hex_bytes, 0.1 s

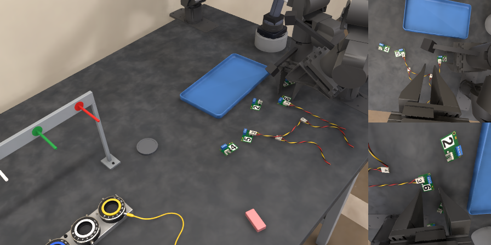R 241 635 761, -3 100 -4, -81 0 58, 38. L 222 513 681, -36 87 33, 70 2 71, 18. Camera 652, -3 69 72, 100 5 0

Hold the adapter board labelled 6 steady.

8008008008008008007E4800800800800800800C39
